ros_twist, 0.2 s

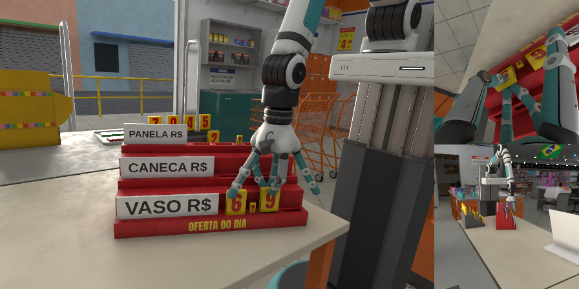R 527 65 97, -1 -1 -100, -31 -95 1, 12, tips 0 -15 146, 99 -32 140, 8 11 146, -7 11 146, -96 -31 143. Base. Camera 924 474 338, -50 -82 -26, -86 51 6

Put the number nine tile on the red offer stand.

twist: {linear: {x: -0.004, y: -0.005, z: 0.047}, angular: {x: 0.00, y: 0.00, z: 0.00}}
gripper: {position: 0.020}
thumb: {thumb_x: 0.000, thumb_y: -0.017, thumb_z: 0.003}
index: {index_x: 0.016, index_y: -0.005, index_z: -0.011}
middle: {middle_x: 0.015, middle_y: 0.025, middle_z: 0.003}
ring: {ring_x: -0.011, ring_y: 0.021, ring_z: 0.002}
little: {little_x: -0.011, little_y: -0.005, little_z: -0.010}
cmd_vel: {linear: {x: 0.000, y: 0.000}, angular: {z: 0.00}}
